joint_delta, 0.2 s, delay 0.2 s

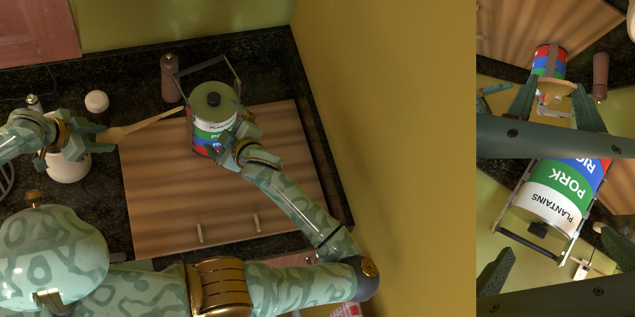R joints -1 63 -6 125 53 -48 -6, 482 -330 221, 83 25 -50, -54 58 -61, 110. L joints 66 21 -68 96 90 -68 12, 489 -60 224, 21 -68 -70, 95 30 0, 43. Torso joints 471. Base. Camera -253 -162 1489, 45 -13 -88, -18 -98 5

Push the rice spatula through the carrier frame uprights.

R500500500500500501500500 L501490497497492500508490 B500500500
